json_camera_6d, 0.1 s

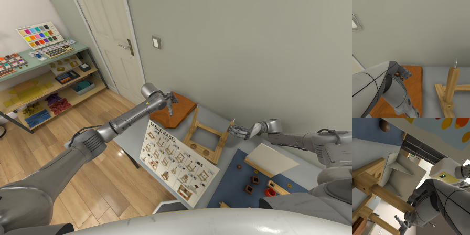R 322 67 759, -88 -28 38, -47 59 -65, 15, tips 16 33 135, 25 64 136, 6 64 136, -12 63 132. L -13 -64 828, 38 68 62, -20 72 -67, 104, tips 9 10 133, 25 -112 135, 6 -113 135, -11 -113 131. Base. Camera 825, 0 -62 -79
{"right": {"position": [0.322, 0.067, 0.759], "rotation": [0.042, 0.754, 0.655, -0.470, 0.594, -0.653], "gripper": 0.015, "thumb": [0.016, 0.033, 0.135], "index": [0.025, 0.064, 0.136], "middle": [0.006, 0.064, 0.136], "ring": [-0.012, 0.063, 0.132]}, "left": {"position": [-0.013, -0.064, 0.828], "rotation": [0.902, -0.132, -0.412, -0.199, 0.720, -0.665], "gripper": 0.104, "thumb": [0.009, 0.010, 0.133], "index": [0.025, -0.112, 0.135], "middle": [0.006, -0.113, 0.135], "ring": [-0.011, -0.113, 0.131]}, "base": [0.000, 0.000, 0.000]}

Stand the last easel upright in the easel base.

{"right": {"position": [0.322, 0.068, 0.760], "rotation": [0.044, 0.756, 0.653, -0.470, 0.593, -0.654], "gripper": 0.000, "thumb": [0.015, 0.039, 0.133], "index": [0.024, 0.060, 0.135], "middle": [0.006, 0.062, 0.135], "ring": [-0.012, 0.062, 0.131]}, "left": {"position": [-0.012, -0.064, 0.828], "rotation": [0.902, -0.131, -0.412, -0.199, 0.720, -0.665], "gripper": 0.104, "thumb": [0.009, 0.010, 0.133], "index": [0.025, -0.112, 0.135], "middle": [0.007, -0.113, 0.135], "ring": [-0.011, -0.113, 0.131]}, "base": [0.000, 0.000, 0.000]}
